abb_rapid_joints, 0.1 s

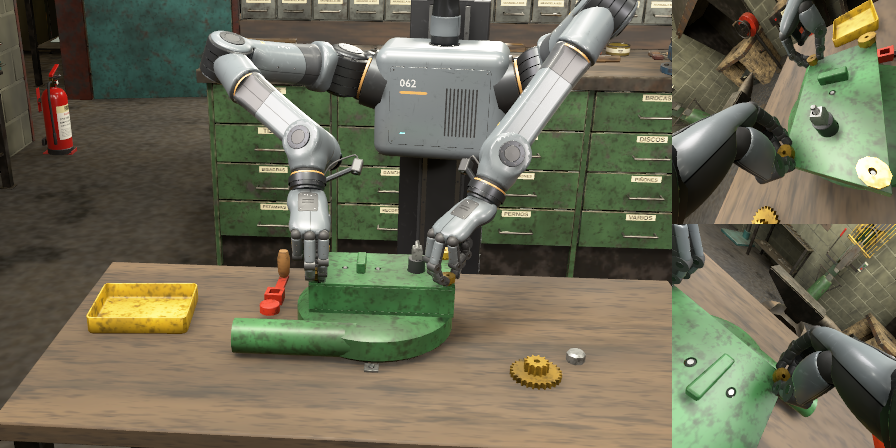R joints 90 70 -98 110 61 -46 64, 640 -155 136, 0 0 -100, 98 21 0, 16, tips 16 31 123, 25 65 124, 6 64 124, -14 43 56. L joints 126 49 -139 109 93 -8 40, 612 68 137, 0 0 -100, -75 66 0, 16, tips 16 -32 123, 25 -64 124, 6 -65 124, -13 -42 57. Torso joints 581. Base. Camera 1935 143 763, -91 -19 -38, -20 98 0
T_ROB_R: MoveAbsJ [89.7,69.6,-97.8,110.4,61.3,-45.7,63.7], vmax, fine, tool0;
T_ROB_R: g_MoveTo 16.1;
T_ROB_R: Set_thumb [16.2,31.5,122.9];
T_ROB_R: Set_index [25.1,64.6,124.5];
T_ROB_R: Set_middle [5.6,63.5,123.5];
T_ROB_R: Set_ring [-13.6,42.7,56.1];
T_ROB_L: MoveAbsJ [126.2,48.9,-138.7,109.2,93.2,-7.6,39.7], vmax, fine, tool0;
T_ROB_L: g_MoveTo 15.9;
T_ROB_L: Set_thumb [15.9,-31.8,123.2];
T_ROB_L: Set_index [25.1,-64.0,124.5];
T_ROB_L: Set_middle [5.6,-64.6,123.8];
T_ROB_L: Set_ring [-13.5,-41.9,57.1];
Set_torso [580.7];
Set_base [0.0,0.0,0.0];

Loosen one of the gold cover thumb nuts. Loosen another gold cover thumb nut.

T_ROB_R: MoveAbsJ [89.8,70.2,-97.6,109.4,66.1,-41.6,53.6], vmax, fine, tool0;
T_ROB_R: g_MoveTo 1.1;
T_ROB_R: Set_thumb [23.9,73.5,99.9];
T_ROB_R: Set_index [23.1,40.7,114.6];
T_ROB_R: Set_middle [5.6,43.7,113.6];
T_ROB_R: Set_ring [-13.4,42.3,56.2];
T_ROB_L: MoveAbsJ [124.0,51.4,-137.7,110.6,71.9,-11.9,63.9], vmax, fine, tool0;
T_ROB_L: g_MoveTo 1.2;
T_ROB_L: Set_thumb [24.3,-75.1,99.1];
T_ROB_L: Set_index [23.1,-40.6,114.6];
T_ROB_L: Set_middle [5.6,-42.9,112.9];
T_ROB_L: Set_ring [-13.2,-41.2,57.6];
